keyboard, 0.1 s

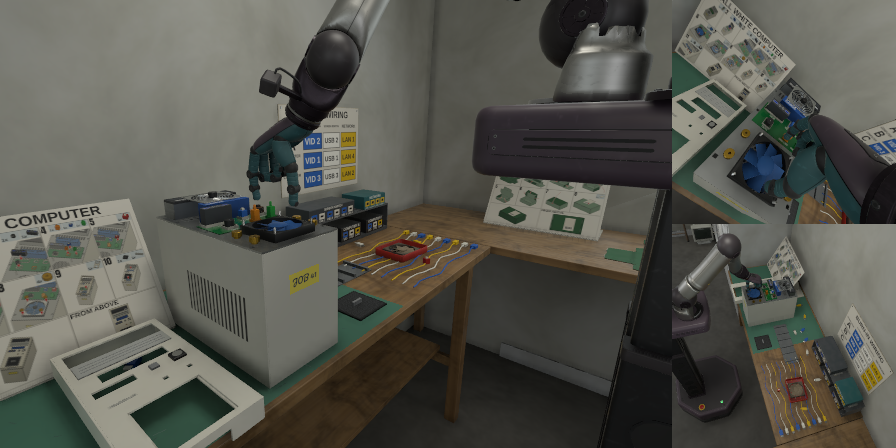R -107 116 619, 0 100 0, -82 0 57, 48, tips 15 4 125, 15 90 126, 6 44 74, -10 40 66, -22 39 60. Base. Camera 422, 0 26 97, 100 0 0

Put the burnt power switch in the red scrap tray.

> a3 r1 w8 q5 x13 thumb 0 6 0 index 0 -5 0
